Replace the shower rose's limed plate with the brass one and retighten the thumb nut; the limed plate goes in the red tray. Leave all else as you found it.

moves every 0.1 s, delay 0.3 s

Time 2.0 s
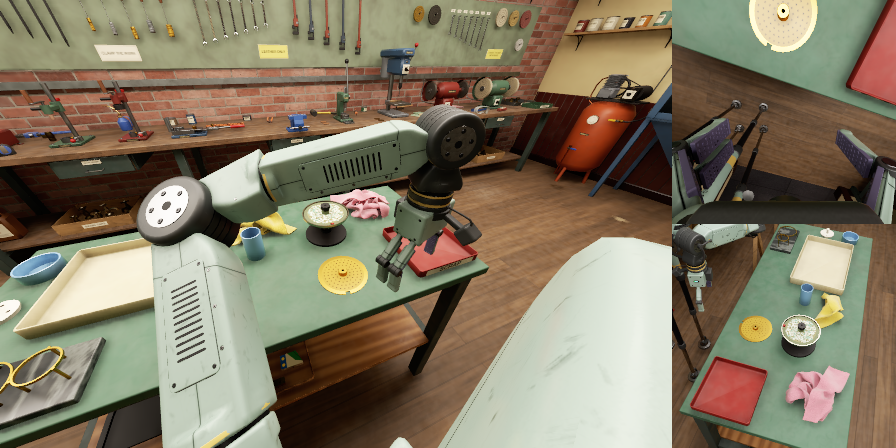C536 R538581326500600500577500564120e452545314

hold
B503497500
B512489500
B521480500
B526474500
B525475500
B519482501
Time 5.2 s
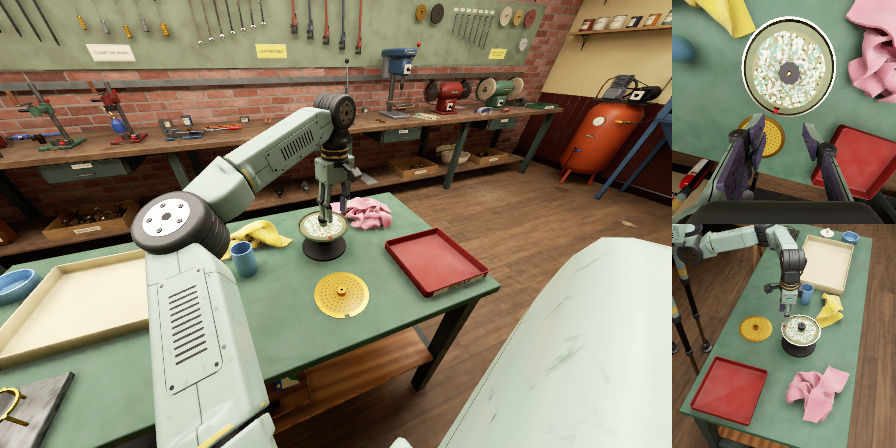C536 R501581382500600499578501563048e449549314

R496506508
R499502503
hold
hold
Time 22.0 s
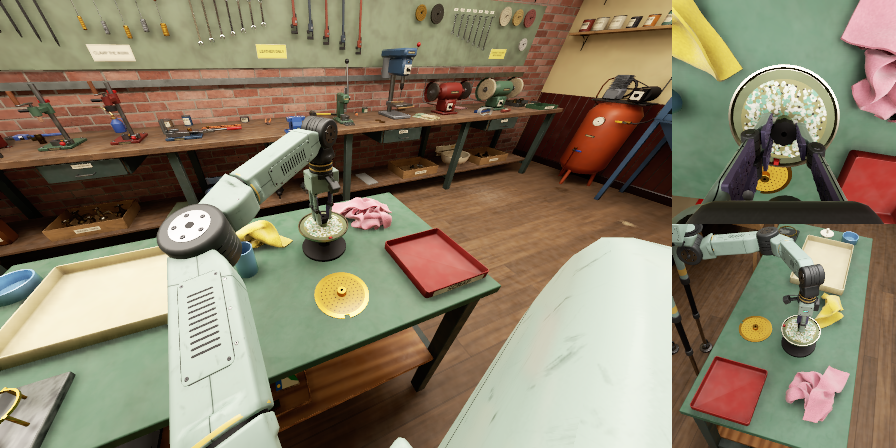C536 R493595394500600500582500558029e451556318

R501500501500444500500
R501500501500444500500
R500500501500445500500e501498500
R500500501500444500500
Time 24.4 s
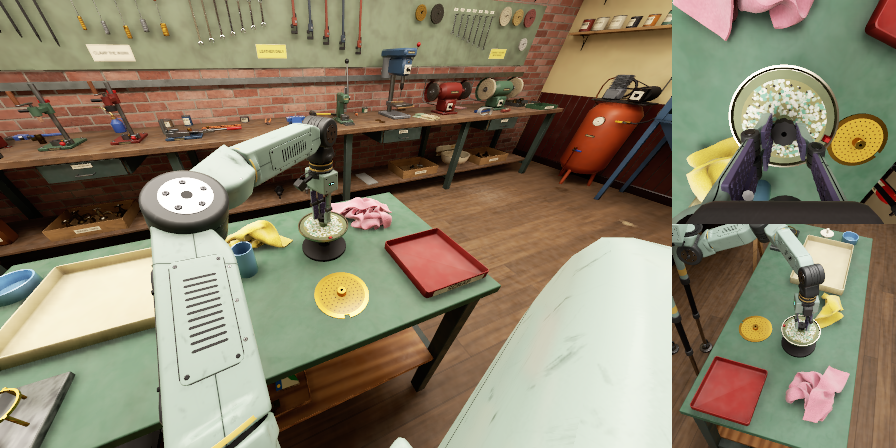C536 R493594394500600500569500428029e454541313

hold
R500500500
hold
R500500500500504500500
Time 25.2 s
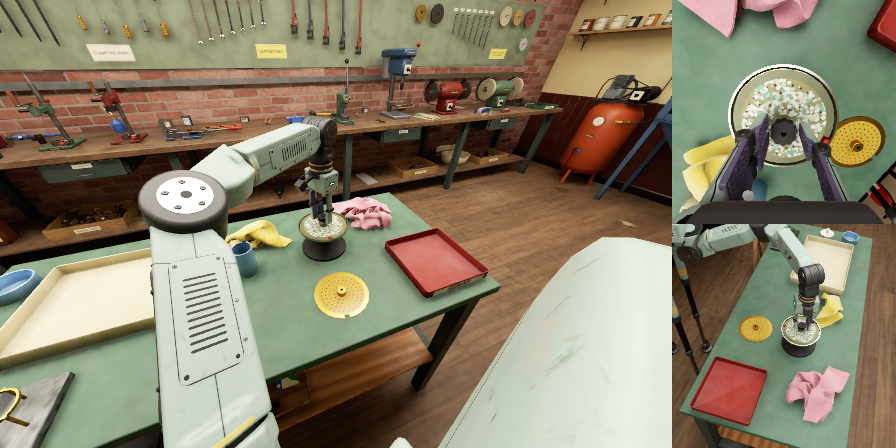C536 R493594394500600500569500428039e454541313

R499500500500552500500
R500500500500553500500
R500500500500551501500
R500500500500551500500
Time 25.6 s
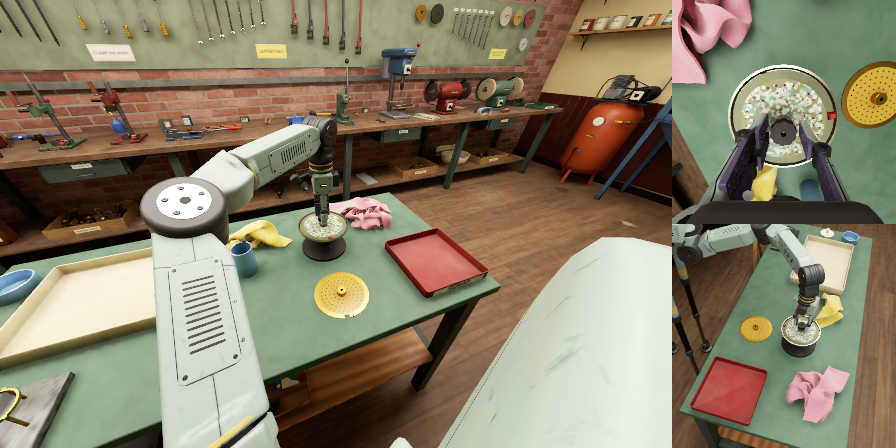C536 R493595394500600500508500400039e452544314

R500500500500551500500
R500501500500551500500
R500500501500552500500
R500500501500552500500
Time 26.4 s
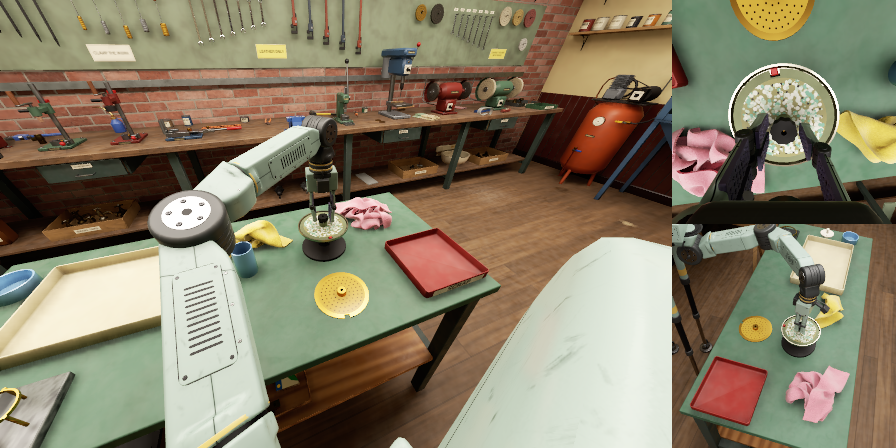C536 R493595394500600500400500492039e451550316

R501500500500551500500
R500500500500551500500
R500500500500551500500
R500500500500552500500
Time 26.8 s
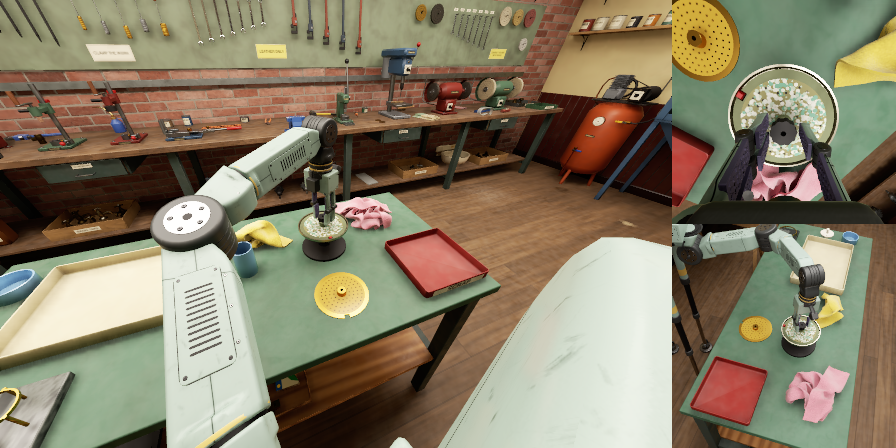C536 R493595394500600500424500565039e451552316

R500500500500552500500
R501500500500552500500
R501500500500552500500
R500500500500551500500
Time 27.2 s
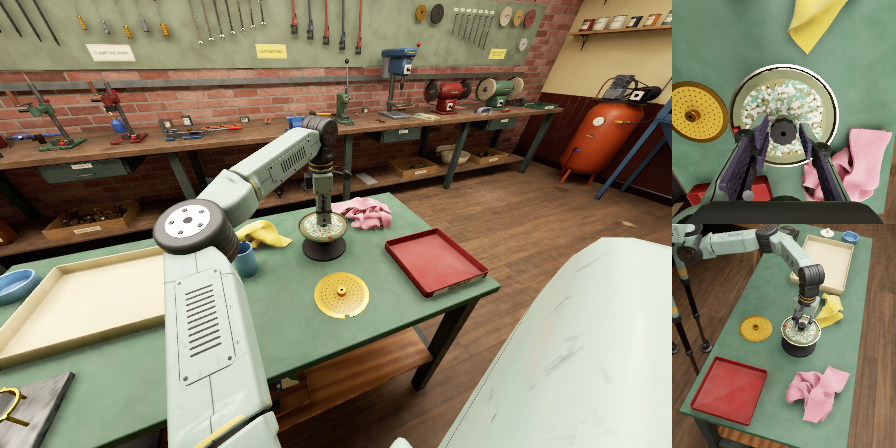C536 R493594394500600500492500600039e451554317

R500500500500551500500
R500500500500547500500
R500500500500530500500
R500500500500510500500
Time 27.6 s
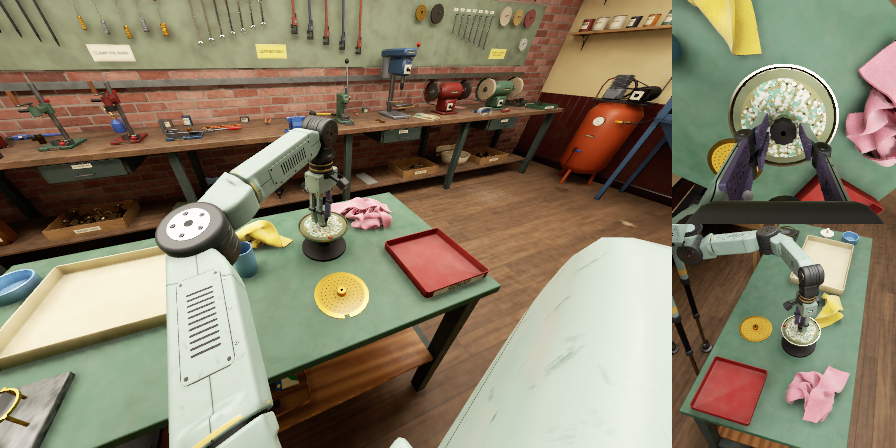C536 R493594394500600500565500576039e451556317

hold
R500500500500500500480
hold
hold
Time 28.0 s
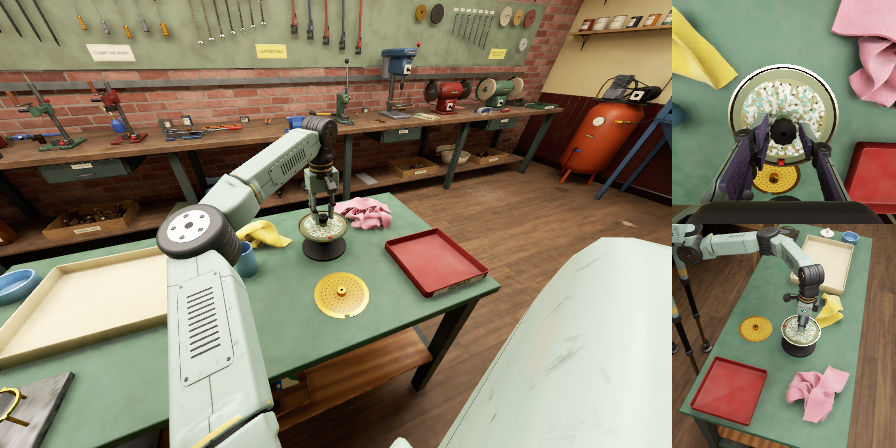C536 R493594394500600500592500539039e450557318

hold
hold
hold
hold
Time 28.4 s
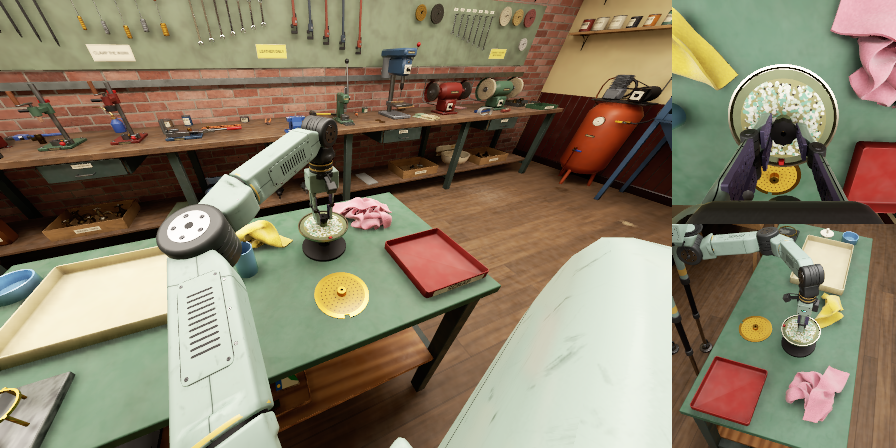C536 R493594394500600500592500539030e450557318

hold
R500500500500496500500
R500500500500477500500
R500500500500456500500
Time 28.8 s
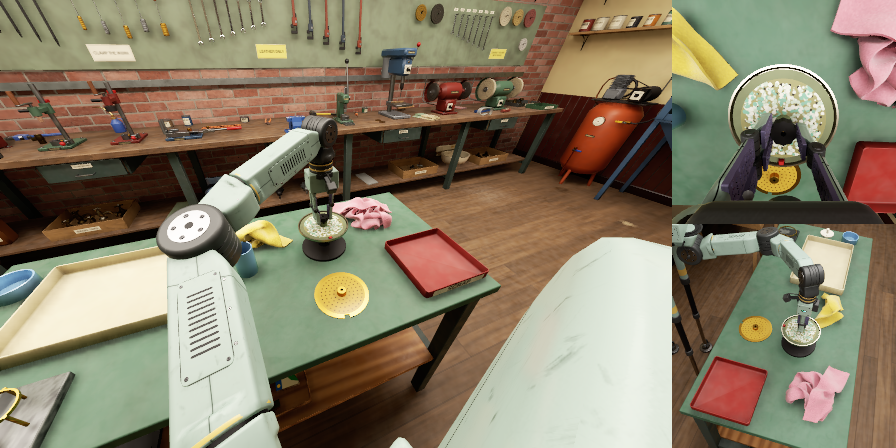C536 R493594394500600500592500539029e450557318

R500500500500446500500
R500500500500445500500
R500500500500445500500e501499501
R500500500500445500500
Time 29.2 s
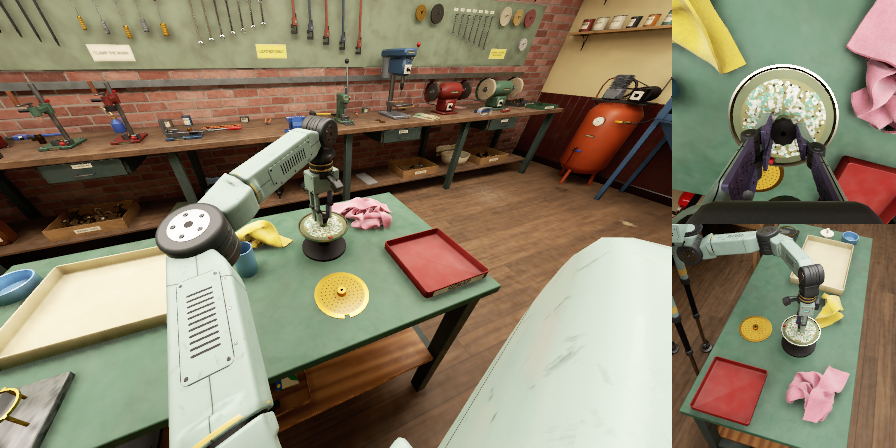C536 R493594394500600501573500568029e450556317

R500500500500445500500
R500500500500444500500
R500500500500444500500
R500500500500444500500
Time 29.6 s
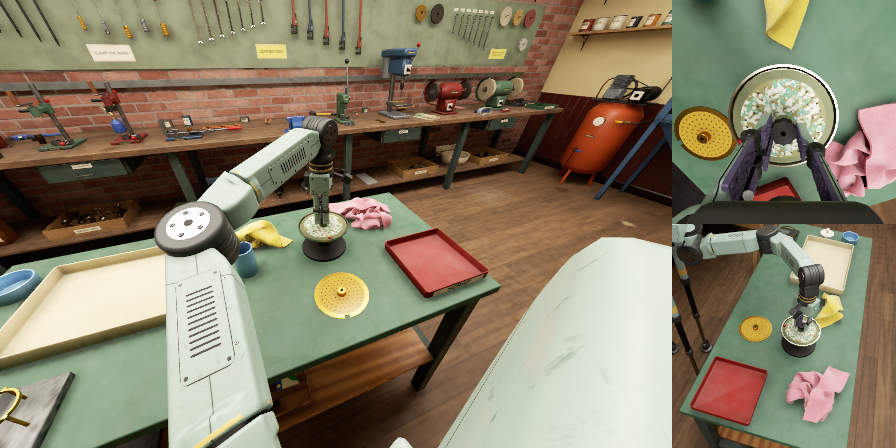C536 R493595394500600500499500600029e451555317

R500500500500444500500
R500500500500445500500
R500500500500446500500
R500500500500445500500
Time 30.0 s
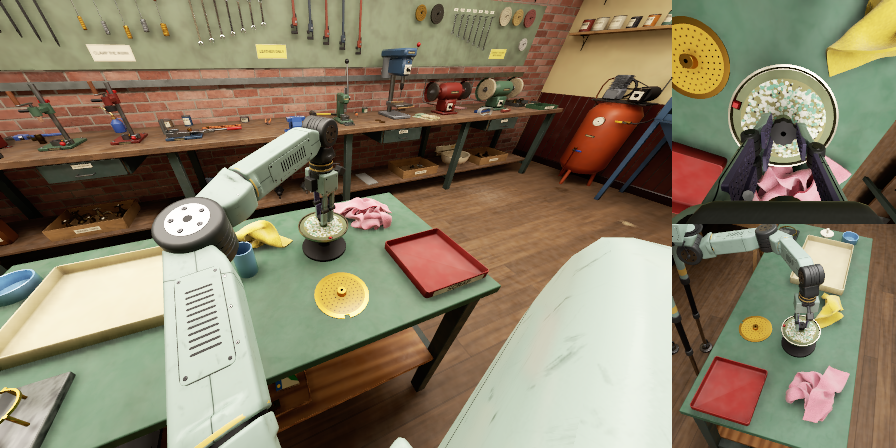C536 R493595394499600500425500566029e451553317

R500500500500444500500
R500500500500444500500
R500500500500444500500
R500500501500445500500
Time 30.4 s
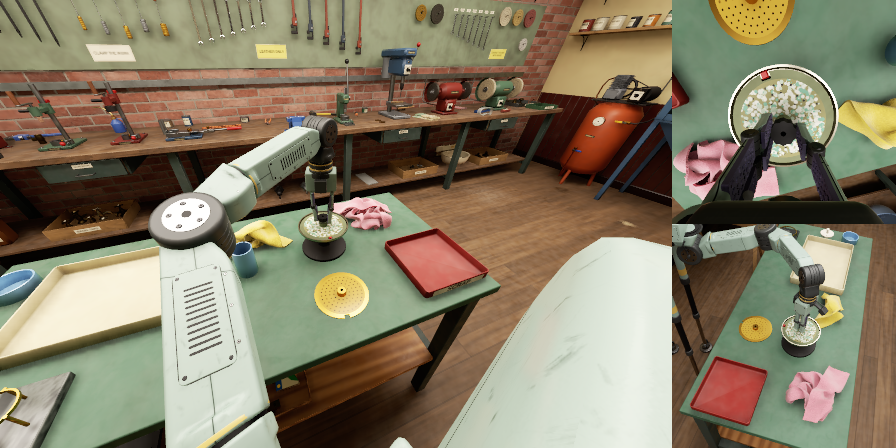C536 R493595394500600500401500489029e451550316

R500500501500445500500
R500500501501445500500
R500500501500444500500
R500500501500445500500
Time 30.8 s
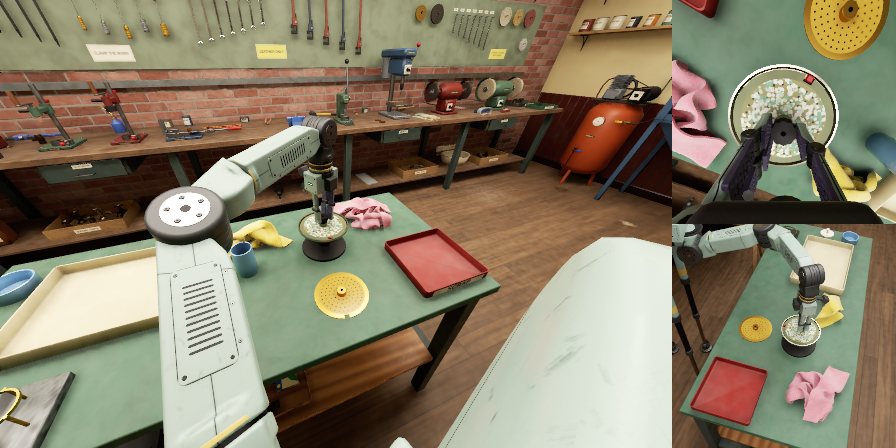C536 R493594394500600499443500418029e452547315

R500500501500444501500
R500500501500448501500
R500500501500468500500
R500500501500489500500
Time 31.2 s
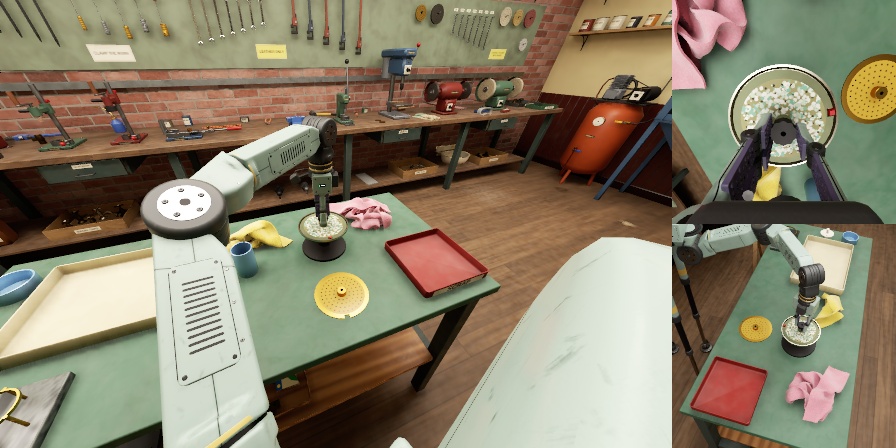C536 R493594394501600500522500402029e452544314

hold
hold
R500500500500501500510
hold
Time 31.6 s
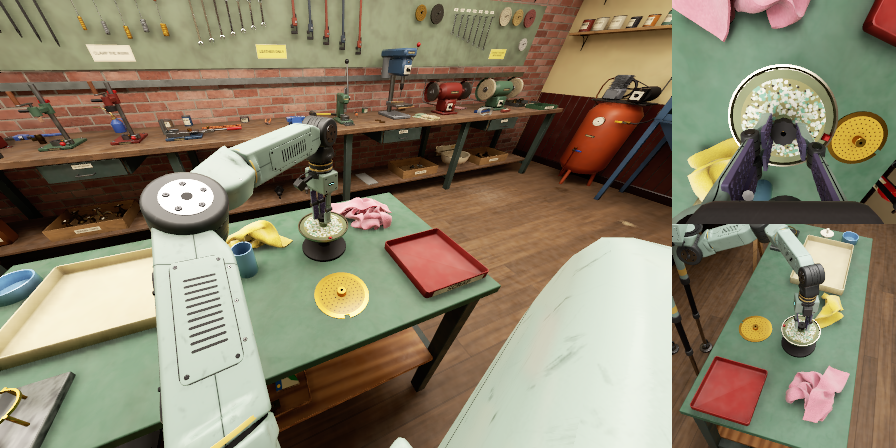C536 R493594394500600500566499425029e454542313

hold
hold
R500500500500504500500
R500500500500523500500
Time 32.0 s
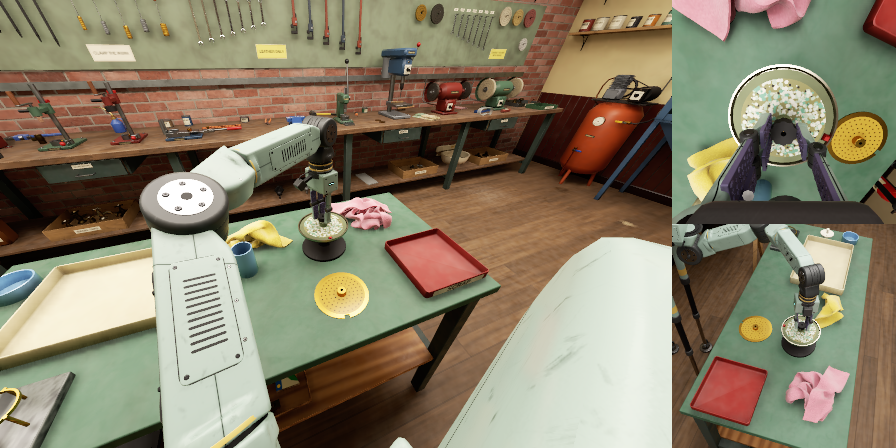C536 R493594394500600500566499425034e453542313

R500500500500544500500
R499501500500554500500
R499501500501555500500
R500500500500555500500
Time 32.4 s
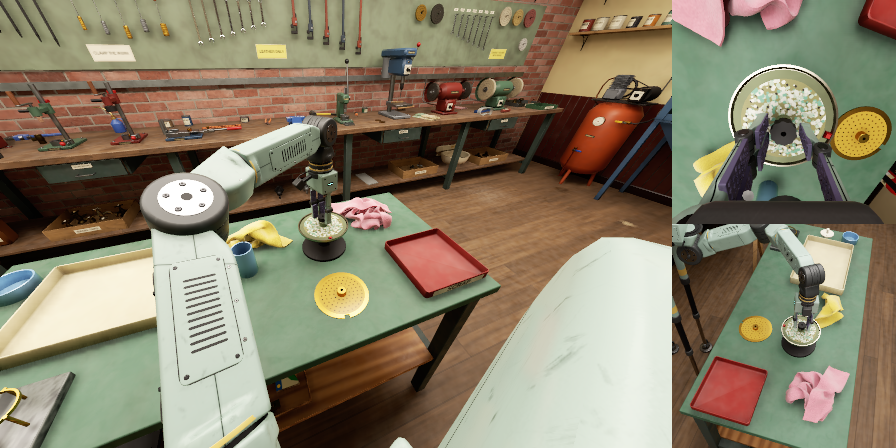C536 R493594394500600500554500416039e453542313

R500500500500555500500
R500500501500555500500
R499500500500555500500
R500500500500554500500
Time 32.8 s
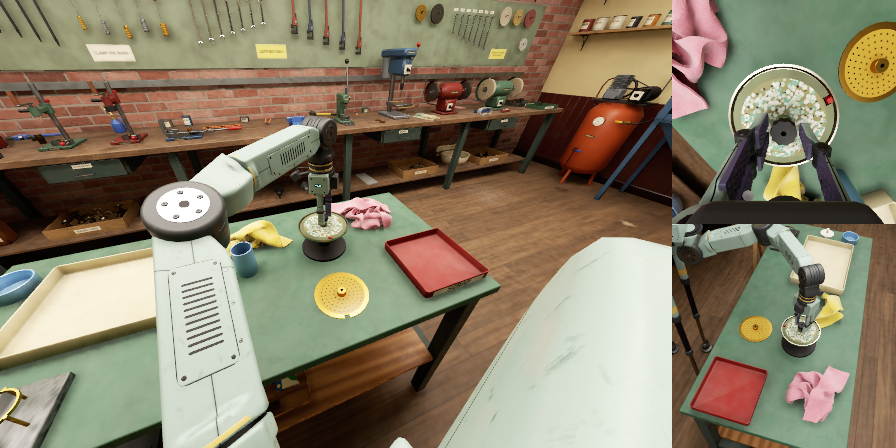C536 R493595394500600500475500403039e452546314

R500500500500556500500
R500500500500555500500
R500500500500555500500
R500500500500555500500
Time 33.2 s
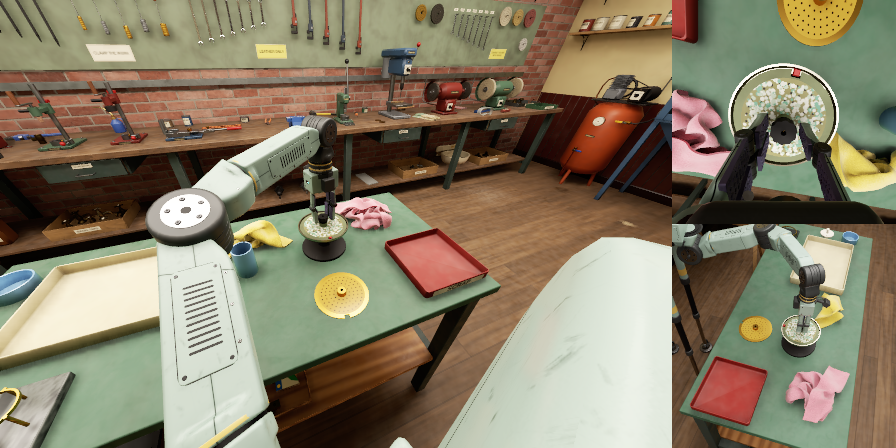C536 R493594394500600500412500453039e451549315

R500501501500555500500
R501500501500556500500
R501500500500556500500
R500500500500555500500
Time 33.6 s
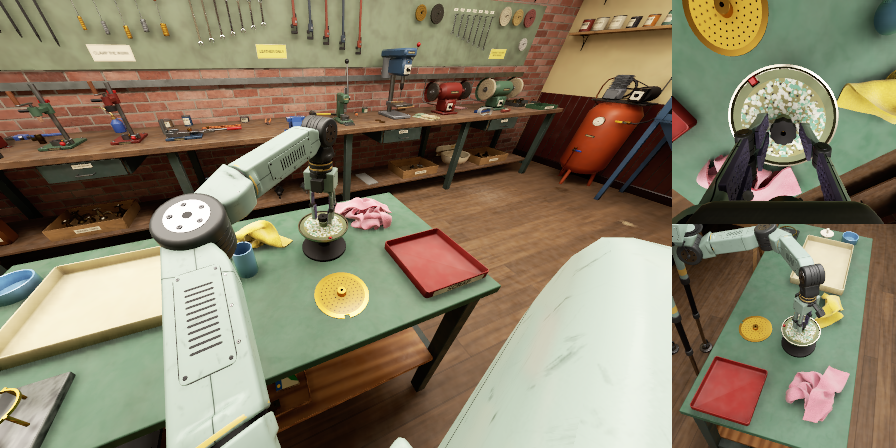C536 R493594394500600500406500534039e451551316

R500500500500555500500
R500500500500554500500
R501500500500555500500
R501500500500556500500
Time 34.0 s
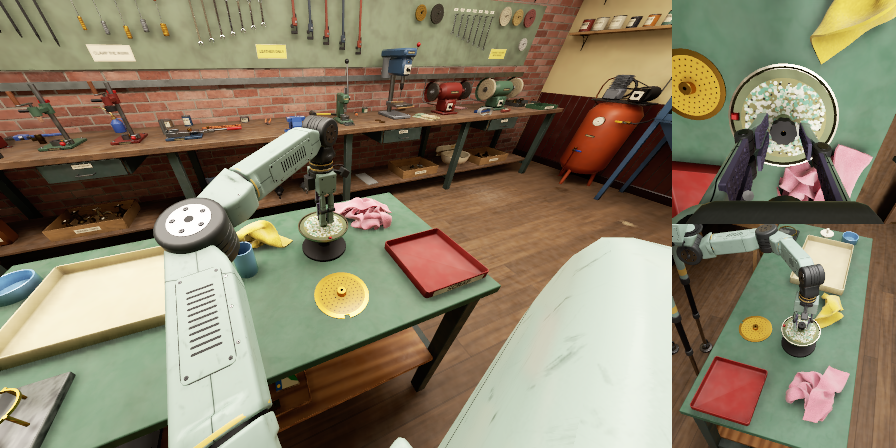C536 R493594394500600500463500593039e451554317

R500500500500556500500
R500500500500555500500
R500500500500551500500
R500500500500531500500
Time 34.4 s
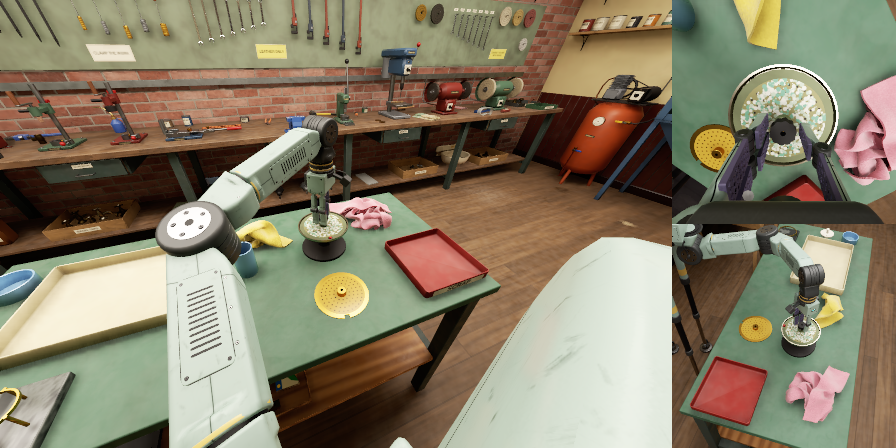C536 R493594394500600500544500590039e451555317

R500500500500512500500
hold
R500500500500500500480
hold
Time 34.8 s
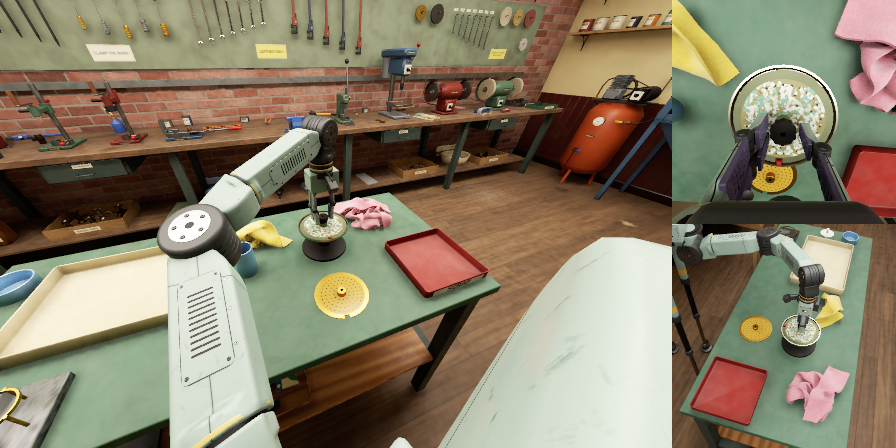C536 R493594394500600500591500542039e451557318

hold
hold
hold
hold
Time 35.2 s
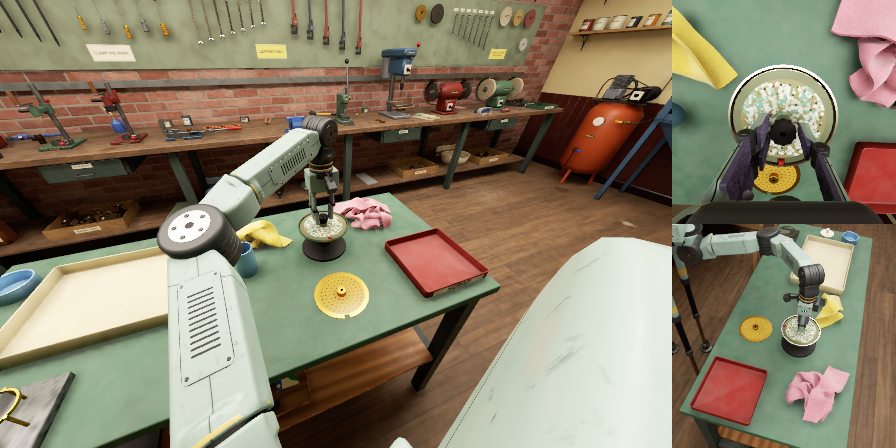C536 R493594394500600500592500540033e451557318

hold
hold
R501500500500496500500
R501500500500478500500e501491498
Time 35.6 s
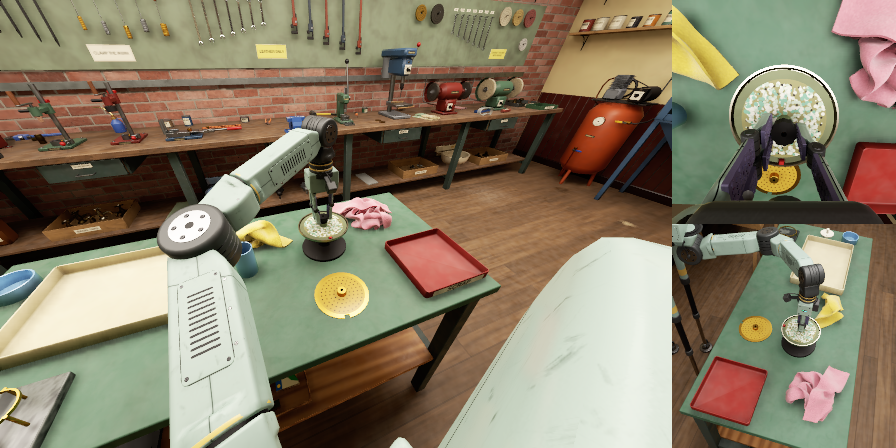C536 R493594394500600500592500540029e451557318

R501500500500459500500
R501500500500451500500
R501500501500450500500
R501500501500449500500
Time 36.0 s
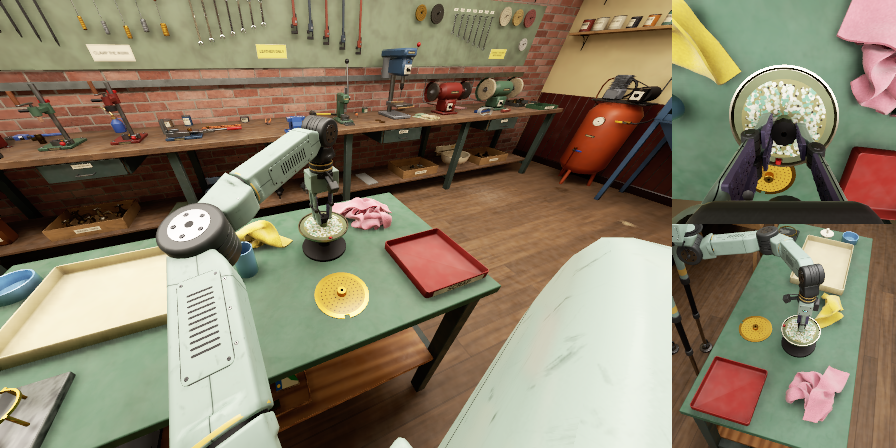C536 R493594394500600500585500553029e451555317

R501500501500449500500
R501500501500448500500
R500500501500449500500
R500499501500449500500
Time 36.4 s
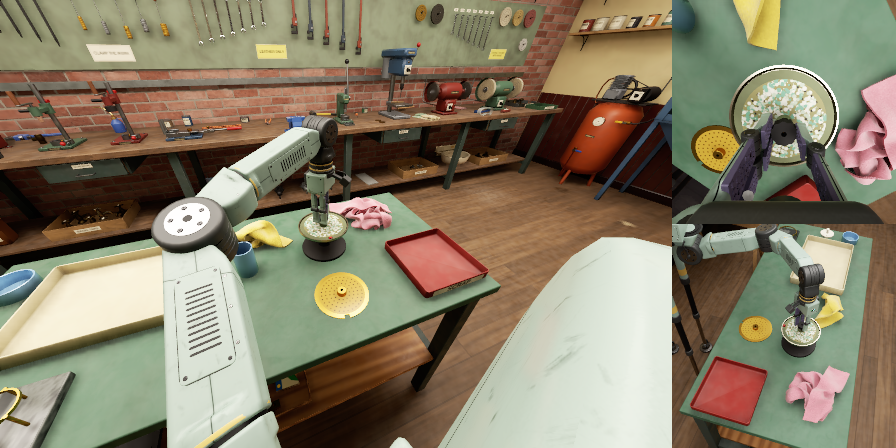C536 R493594394500600500525500597029e451553317

R500499501500449500500
R500499501500450500500
R500499501500449500500
R500499501501448500500
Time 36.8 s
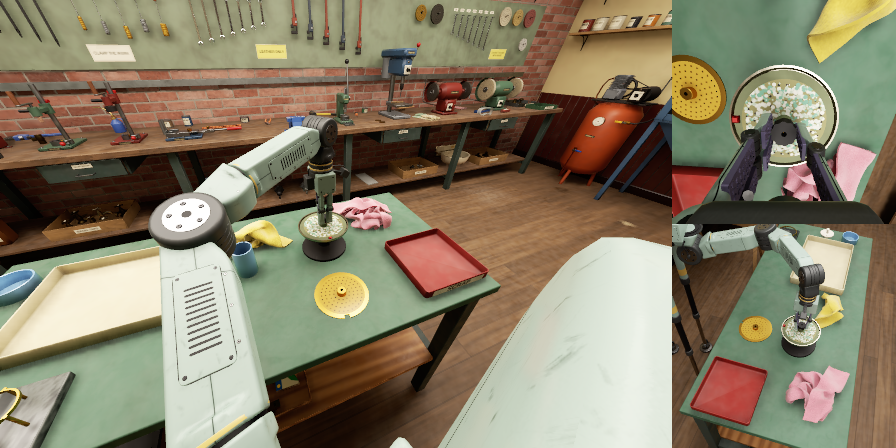C536 R493594394500600500449500586029e451550316

R500499501501448500500
R500499501500448500500
R500499501500449500500
R500499501500448500500
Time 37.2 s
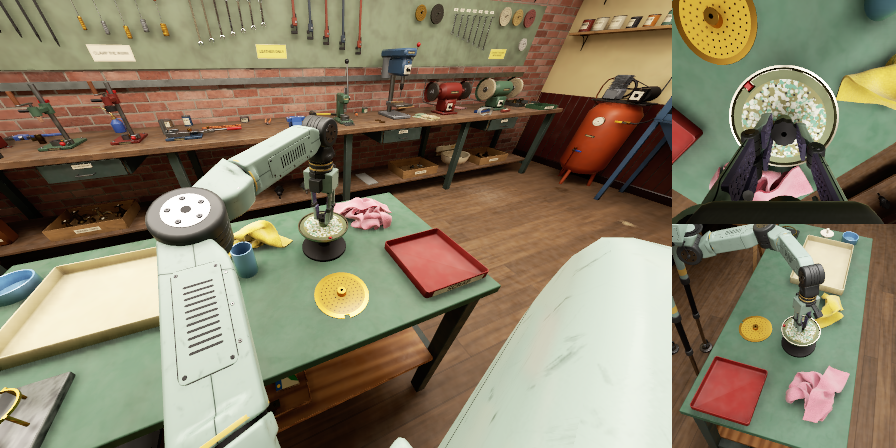C536 R493594394500600500404500527029e452548315

R499498501500449500500
R499498501500450501500
R499498500500449501500e501497499
R500498500500448500500
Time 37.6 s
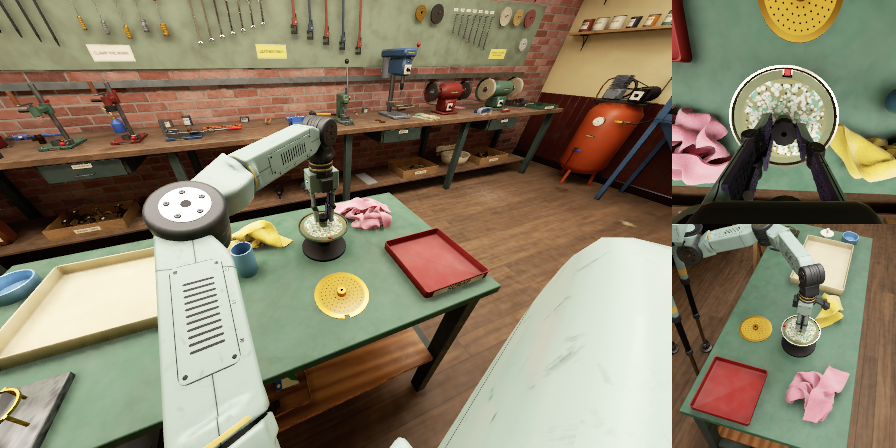C536 R493594394500600499413500451029e452545314

R500498500500449500500e500502501
R500498500500449501500e500504502
R500498500500452500500
R500499500500471500500
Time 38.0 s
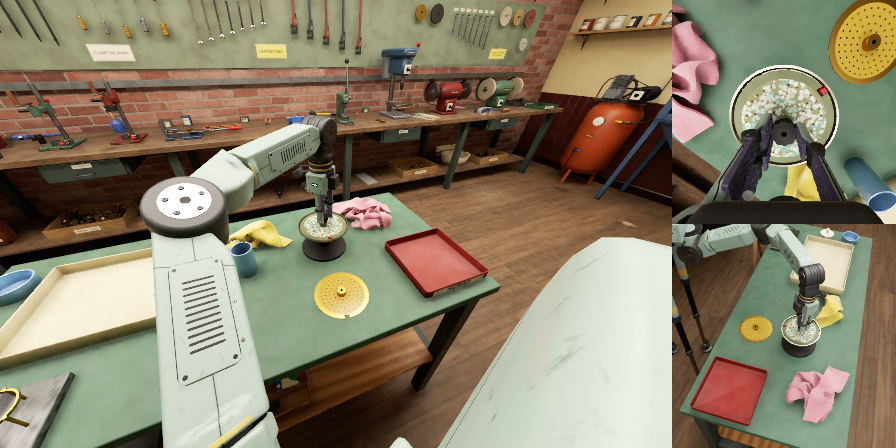C536 R493594394501600500472500404029e453543313

R500500500500489500500
hold
hold
R500494500500501500500
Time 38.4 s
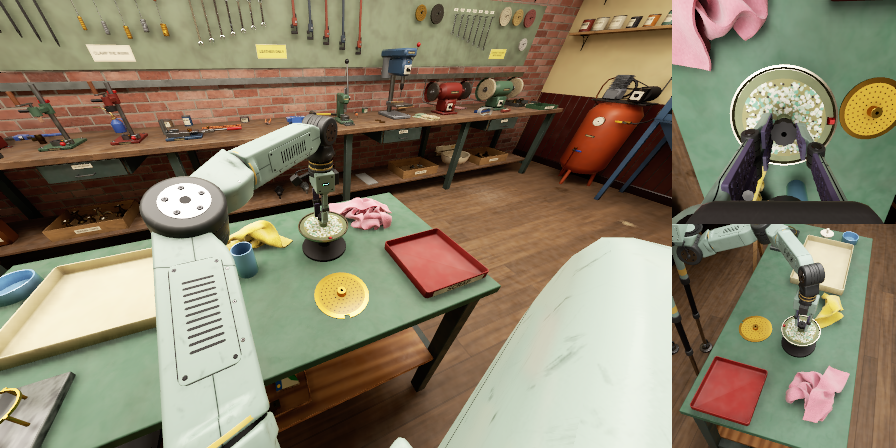C536 R493594394500600500535500406029e453543314

R502488499500502500500
R510483494500506500500
R520482489500511500500
R533485484500515500500
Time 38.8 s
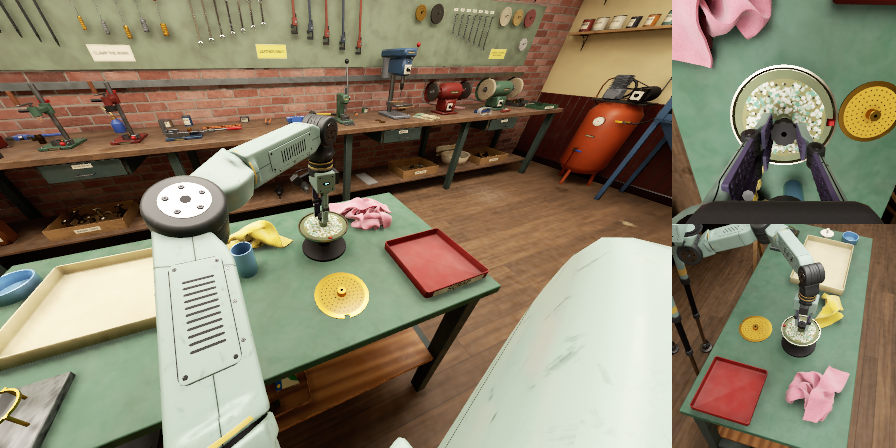C536 R493593394500600500536500407029e453543313

R542490479499517500500e509500504
R546494476499519500500e508507507
R544501477500519500500e508506507
R535518482500519500500
